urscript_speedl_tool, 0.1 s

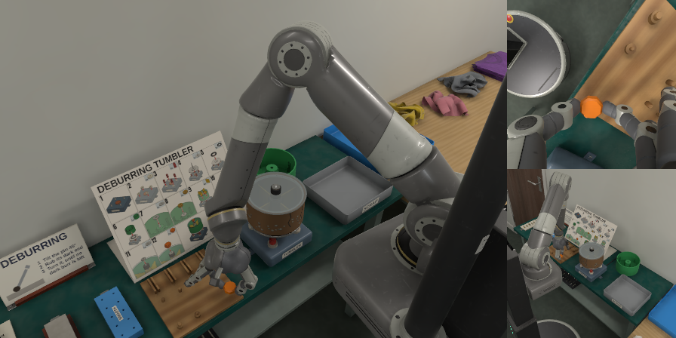R -70 958 667, -1 100 0, -94 -1 35, 29, tips 0 -27 175, 30 108 170, 0 25 177, -30 97 176. Base. Camera 1812, 0 64 77, 100 1 0

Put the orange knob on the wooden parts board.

speedl(in_tool([0.000, 0.002, 0.057, 0.00, 0.00, 0.00]), a=5)
rq_move(232)
set_thumb([0.000, 0.000, 0.000])
set_index([0.000, 0.000, 0.000])
set_middle([0.000, 0.000, 0.000])
set_ring([0.000, 0.000, 0.000])
set_base([0.000, 0.000, 0.00])
